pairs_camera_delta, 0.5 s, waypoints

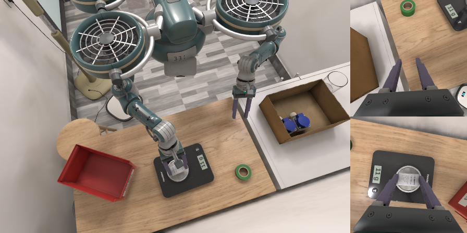R 10 207 752, 19 70 69, -93 35 -9, 57. L 282 -5 829, 6 82 58, -100 5 4, 40. Camera 838, -6 -38 -92

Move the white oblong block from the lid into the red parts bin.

R: position x=-188 y=+38 z=-55 rotation rx=-3.3 ry=+12.1 rz=+27.2 grip=-6 | L: position x=+0 y=+0 z=+0
